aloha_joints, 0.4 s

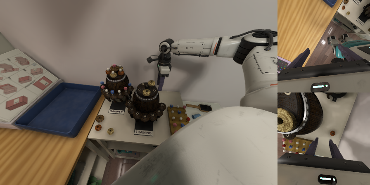R joints 108 67 -119 89 -82 79 -36, 464 -437 172, -2 0 -100, 82 -57 -2, 48. L joints 28 138 17 115 -27 106 -150, 208 309 511, 0 0 -100, 0 -100 0, 128. Torso joints 369. Base. Head -34 45. Camera 137 -45 600, 59 -39 -71, -56 -83 0
[0.482, 2.407, 0.300, 2.012, -0.464, 1.851, -2.614, 1.00, 1.889, 1.164, -2.069, 1.554, -1.431, 1.386, -0.621, 0.37, 0.369, 0.000, 0.000, 0.000, -0.593, 0.786]

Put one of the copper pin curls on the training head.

[0.481, 2.407, 0.300, 2.012, -0.464, 1.852, -2.614, 1.00, 1.642, 1.009, -2.062, 1.253, -1.384, 1.175, -0.701, 0.37, 0.369, 0.000, 0.000, 0.000, -0.593, 0.787]
